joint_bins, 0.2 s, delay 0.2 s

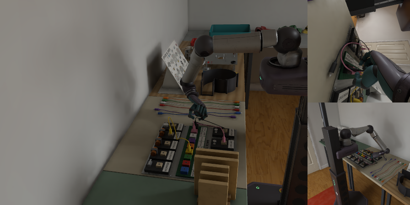R joints -3 94 -37 69 72 98 129, 456 -4 61, 18 66 -73, -93 36 10, 13, tips 18 27 107, 17 67 108, 6 43 76, -10 41 69, -22 39 59. Torso joints 869. Base. Camera 279 1360 885, 25 -85 -46, -97 -25 -6

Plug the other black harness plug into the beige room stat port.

100 121 101 125 96 124 129 35 128 128 128 128 128 128 128 128 128 128 128 128 128 128 128 128 128 128 128
